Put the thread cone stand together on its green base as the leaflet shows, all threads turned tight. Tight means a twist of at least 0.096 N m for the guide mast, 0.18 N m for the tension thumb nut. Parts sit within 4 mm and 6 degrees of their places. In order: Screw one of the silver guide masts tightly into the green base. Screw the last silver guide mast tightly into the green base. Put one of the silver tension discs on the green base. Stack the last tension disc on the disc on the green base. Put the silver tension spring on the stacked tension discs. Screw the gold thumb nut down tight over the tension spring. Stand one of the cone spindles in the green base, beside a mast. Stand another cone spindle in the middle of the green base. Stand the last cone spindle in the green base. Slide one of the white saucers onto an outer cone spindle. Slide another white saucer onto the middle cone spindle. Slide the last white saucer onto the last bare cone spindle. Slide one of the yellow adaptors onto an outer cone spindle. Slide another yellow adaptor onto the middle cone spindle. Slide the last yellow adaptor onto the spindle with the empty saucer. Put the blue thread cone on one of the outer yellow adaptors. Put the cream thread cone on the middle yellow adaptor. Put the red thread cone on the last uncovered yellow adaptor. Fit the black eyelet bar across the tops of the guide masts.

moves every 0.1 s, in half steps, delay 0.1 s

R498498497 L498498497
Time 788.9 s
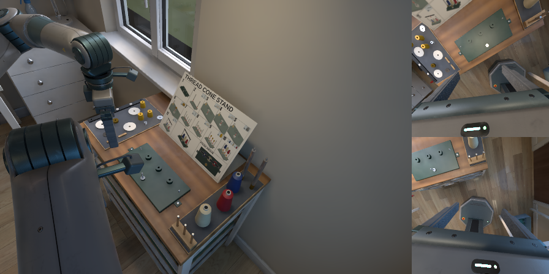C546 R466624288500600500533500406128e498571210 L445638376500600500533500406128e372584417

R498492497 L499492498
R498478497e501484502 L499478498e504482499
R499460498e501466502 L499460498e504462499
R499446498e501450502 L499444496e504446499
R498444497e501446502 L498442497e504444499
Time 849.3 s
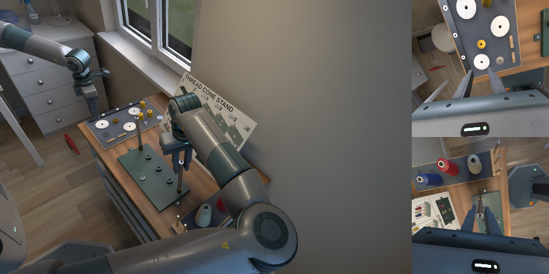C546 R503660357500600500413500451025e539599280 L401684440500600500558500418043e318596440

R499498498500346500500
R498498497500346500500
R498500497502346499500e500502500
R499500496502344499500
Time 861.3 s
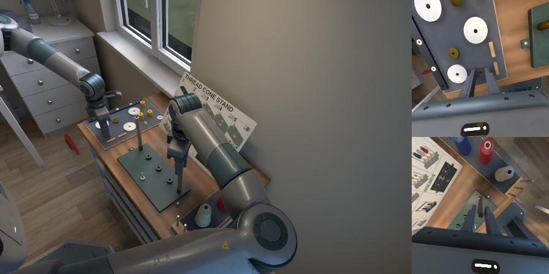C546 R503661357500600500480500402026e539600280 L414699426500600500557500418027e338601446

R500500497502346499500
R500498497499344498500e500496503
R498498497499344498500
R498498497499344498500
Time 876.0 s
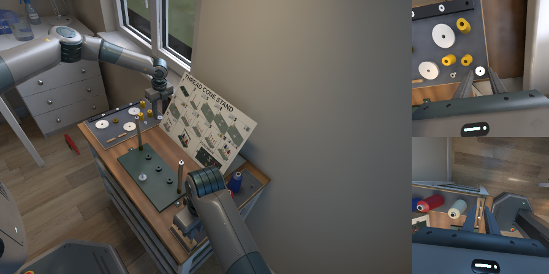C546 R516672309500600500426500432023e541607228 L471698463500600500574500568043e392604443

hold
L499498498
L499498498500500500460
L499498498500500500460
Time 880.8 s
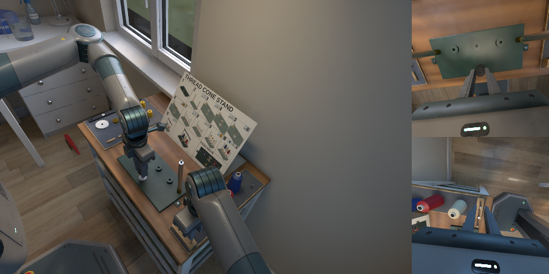C546 R516672309500600501426500432023e541607228 L466686369500600501568500426029e415595433

hold
L498502501
L500506500
L500510500
L500512500
L498512501
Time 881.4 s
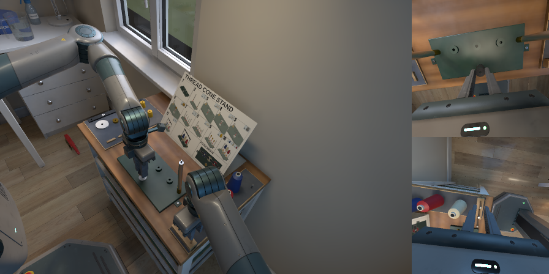C546 R516672309500600501426500432023e541607228 L466687369500600501568500426029e415596432

L497514500
L497514500
L497514500
L497512500
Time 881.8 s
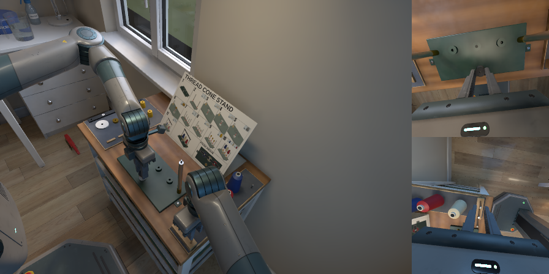C546 R516672309500600501426500432023e541607228 L466689369500600501568500426029e415598432

L497512500
L497512500
L498512501
L498512501
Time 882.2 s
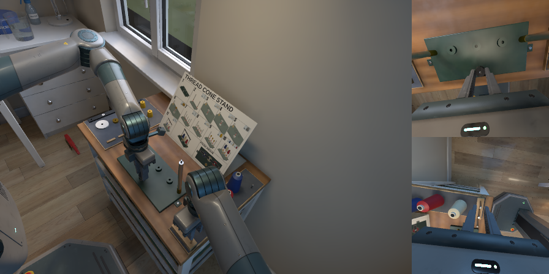C546 R516672309500600501426500432023e541607228 L466691369500600501568500426029e416599432

L497514500
L497514500
L497512500
L497508500
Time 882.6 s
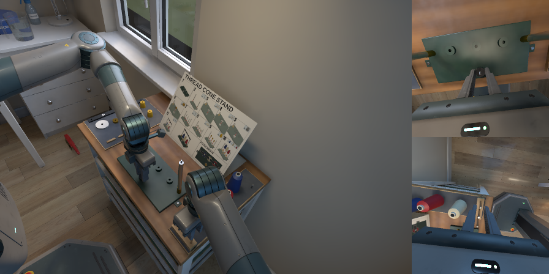C546 R516672309500600501426500432023e541607228 L466694369500600501568500426029e416601432

hold
hold
hold
L498500501500500500514
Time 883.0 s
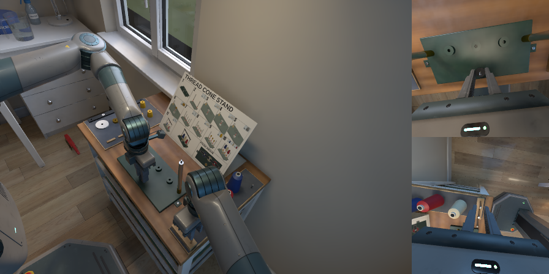C546 R516672309500600501426500432023e541607228 L466695369500600501568500426029e416602432

L498498501
hold
hold
L500484503
L506464508500496500500
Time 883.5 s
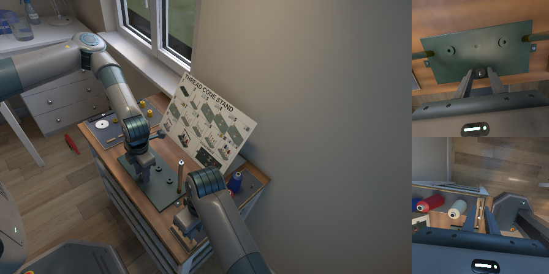C546 R516672309500600500426500432023e541607228 L466695369500600501568501426043e416602432

L524440527500488500500e492454506
L549422553500478500500
L567416582500470500485
L569420606500464500500
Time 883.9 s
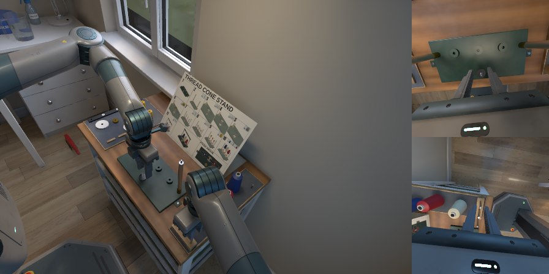C546 R516671309500600501426500432023e541606228 L470687373500600501571501430043e415596433

L548432628500458500500
L515446643499454498500
L477462655500450497500
L444476658500450497500
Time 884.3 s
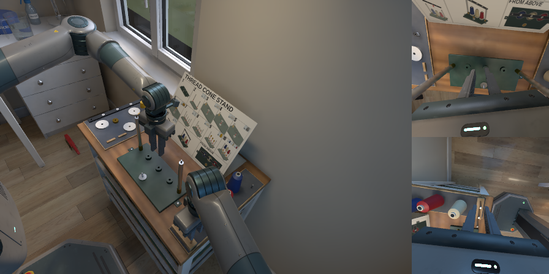C546 R516672309500600501426500432023e541606228 L479676391499600500585501447028e409590436

L426488656502450499500e382496543
L418498655500452500500e384498537
L418510652500454500500
L421524653500458500500
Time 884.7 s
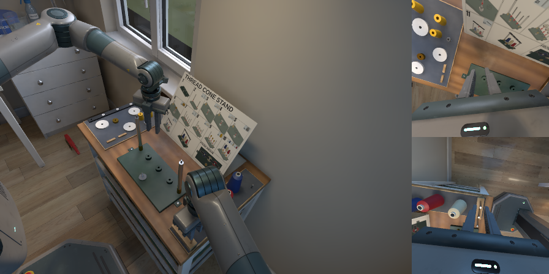C546 R516672309500600501426500432023e541607228 L469674416500600500596500472028e390589443

L430542644501464502500
L440562634503474500500
L457572606
L473570570
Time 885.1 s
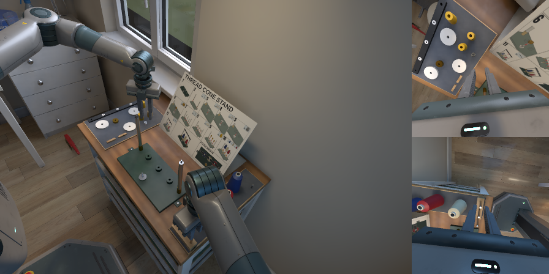C546 R516671309500600501426500432023e541607228 L459678437500600499600500491028e375593447

L485554535
L494532512
hold
L499502498500500500500
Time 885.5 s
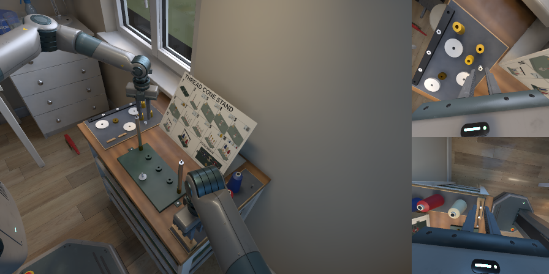C546 R516672309500600500426500432023e541607228 L455689449500600500600500495028e373598447

hold
L499498498
hold
L499502498
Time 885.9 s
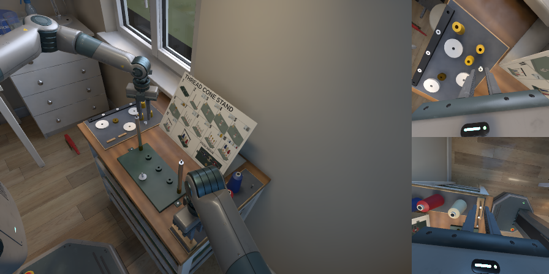C546 R516671309500600500427500432023e541607228 L455690449500600500600500496028e373599447

L499516498
L500534497
L500548497e518518497
L500550497e518520497
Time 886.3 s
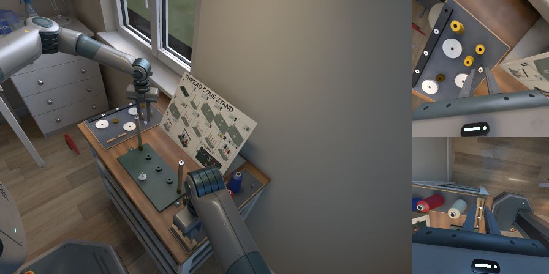C546 R516671309500600500426500432023e541607228 L455693449500600500600500496028e373600447

L499536498
L497520500
hold
hold
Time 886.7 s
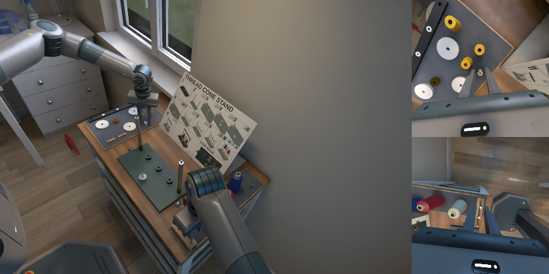C546 R516672309500600500426500432023e541607228 L455699449500600500600500496028e375602447

L497500500500500500472
hold
hold
hold
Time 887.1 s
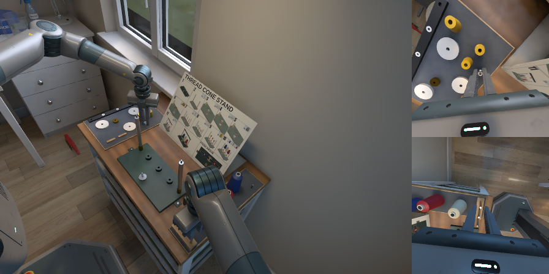C546 R516671309500600500426500432023e541607228 L455699449500600500600500496013e375602447

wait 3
L503478491500502500500
L510456479500506500500
L525432448502514499500
L539422419500524500500
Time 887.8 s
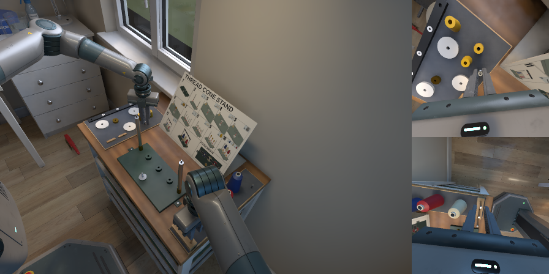C546 R516672309500600500426500432023e541607228 L456695447500600500600500494013e375601447

L551420391500532500500
L557422375498536501500
L557428365500540500500e581462480
L555436359500544500500e588464475
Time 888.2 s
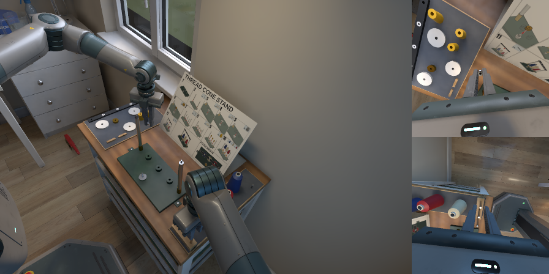C546 R516672309500600500426500432023e541607228 L464683431500600500597500477013e381596446

L551446352500546500500e590466472
L543456348498546501500e592474468
L527472342498546501500e585480468
L510486339498544501500
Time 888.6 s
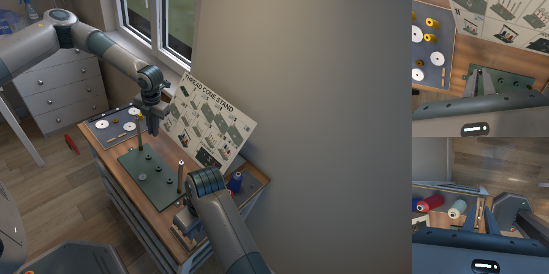C546 R516672309500600500426500432023e541607228 L472675408500600501589500454013e394590442

L488506340498542501500
L470520345497540500500
L462536361497534500500
L460546384497528500500
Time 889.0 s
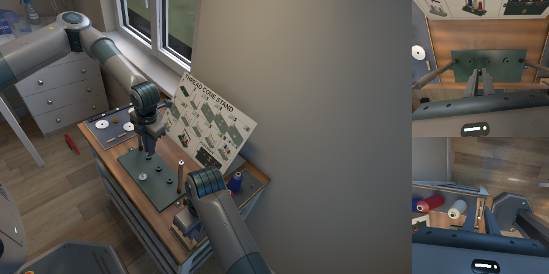C546 R516672309500600500426500432023e541607228 L471676383500600501576501435013e407588436

L470550419498520501500
L480550453
L491536480500506500500
hold
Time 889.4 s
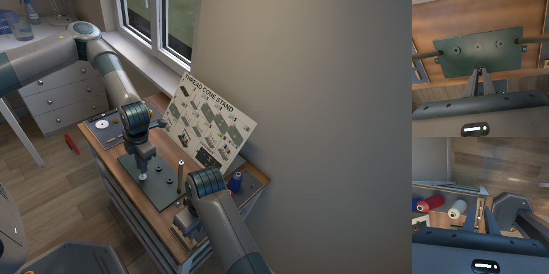C546 R516672309500600501426500432023e541607228 L467684370499600500568501427013e414594433

hold
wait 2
L497500500
L498504501
L498510501e502504499
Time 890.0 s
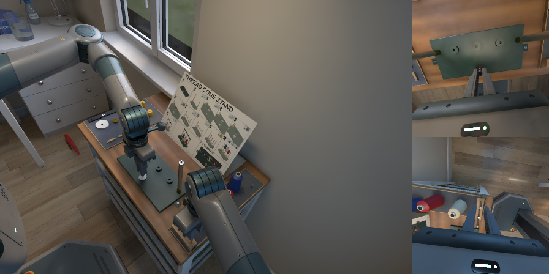C546 R516672309500600501426500432023e541607228 L466685369500600500567501426013e415596433

L498512501e501504502
L497514500
L497512500
L497514500
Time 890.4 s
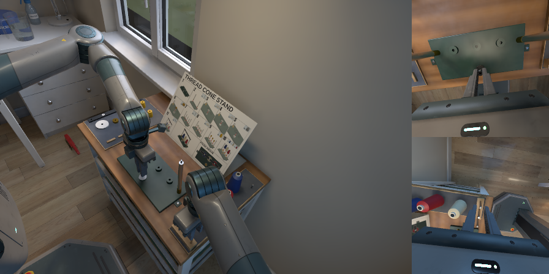C546 R516671309500600501426500432023e541606228 L467687369500600500568501426013e415596432

L497514500
L497514500
L497514500
L497512500
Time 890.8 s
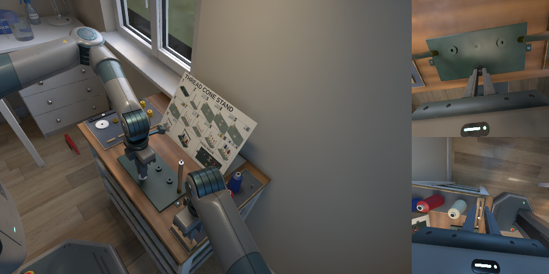C546 R516672309500600500426500432023e541606228 L466690369500600500568501426013e416598432

L498512501
L498512501
L497514500
L497512500
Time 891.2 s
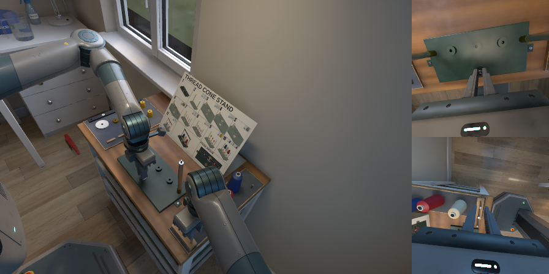C546 R516672309500600501426500432023e541606228 L466692369500600500568501426013e416599432

hold
hold
L497498500
hold
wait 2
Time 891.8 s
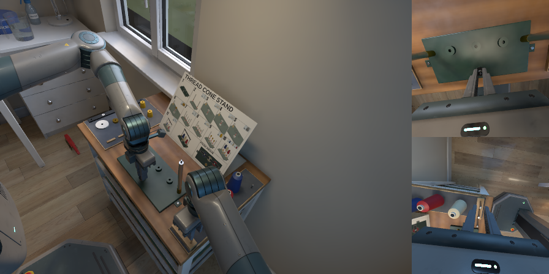C546 R516672309500600501426500432023e541606228 L466693369500600500567501426013e416600432

hold
hold
L498498501500500500515
hold
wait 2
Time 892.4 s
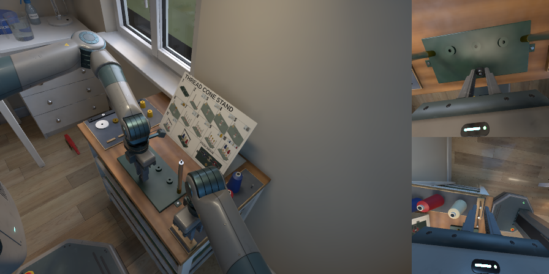C546 R516672309500600501426500432023e541606228 L466693369500600500567501426028e416600432

L497490500
L497466500
L494436502499492498500
L489400508499464498500
L479378519499434498513
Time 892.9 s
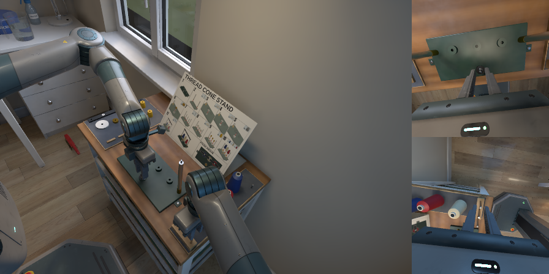C546 R516672309500600501426500432023e541606228 L466688370500600500569500428028e415598432

L460378537500408500500e439420525
L443398554500394500500
L428432572500384500500
L421462582500380500500
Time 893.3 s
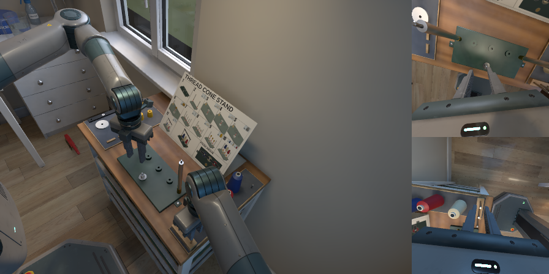C546 R516672309500600501426500432023e541606228 L460670376501600500595500468041e407586436

L421488589498378501500e379494540
L424502590498378501500
L428512589500378500500
L431518587501378502500
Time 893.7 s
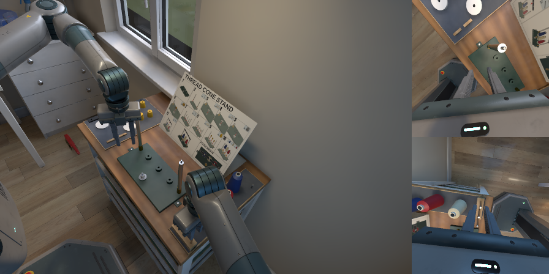C546 R516672309500600501426500432023e541606228 L449667390501600500594500535041e387584443

L433522586501376502500e396520519
L436524586500376500500e397522513
L439526587500376500500e399522509
L440528588500378500500e403520504
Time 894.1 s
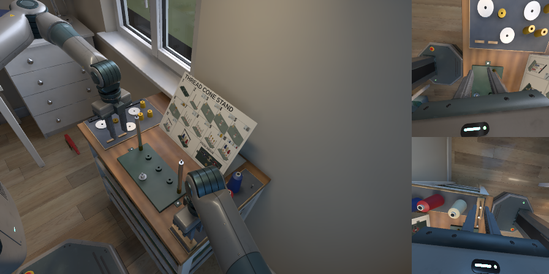C546 R516671309500600501426500432023e541606228 L438671404500600500551500586041e369587447

L443530593500378500500
L445530597502378499500
L449532601503378500500
L452536606501378502500
